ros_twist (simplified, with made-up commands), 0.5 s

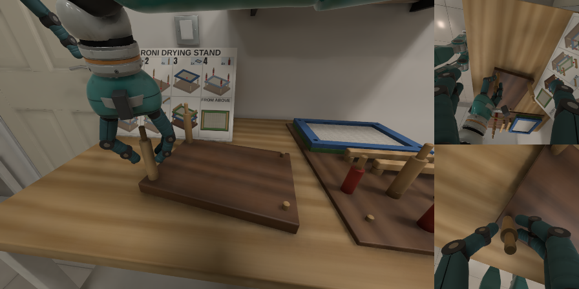R 432 169 84, 20 7 -98, 43 -90 2, 24, tips 0 -21 146, 12 20 147, -12 21 147. L 455 324 253, 2 -24 -97, 100 10 0, 126, tips 0 75 145, 12 -74 147, -12 -74 147. Base. Head 7 29. Camera 198 11 242, 87 10 -48, 12 -99 0

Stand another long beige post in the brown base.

right_twist: {linear: {x: 0.000, y: 0.000, z: 0.037}, angular: {x: 0.00, y: 0.00, z: 0.00}}
right_gripper: {position: 0.029}
right_thumb: {thumb_x: 0.000, thumb_y: 0.000, thumb_z: 0.000}
right_index: {index_x: 0.000, index_y: 0.000, index_z: 0.000}
right_middle: {middle_x: 0.000, middle_y: 0.000, middle_z: 0.000}
left_twist: {linear: {x: 0.000, y: 0.000, z: 0.000}, angular: {x: 0.00, y: 0.00, z: 0.00}}
left_gripper: {position: 0.126}
left_thumb: {thumb_x: 0.000, thumb_y: 0.000, thumb_z: 0.000}
left_index: {index_x: 0.000, index_y: 0.000, index_z: 0.000}
left_middle: {middle_x: 0.000, middle_y: 0.000, middle_z: 0.000}
cmd_vel: {linear: {x: 0.000, y: 0.000}, angular: {z: 0.000}}
head: {pan: 0.00, tilt: 0.00}
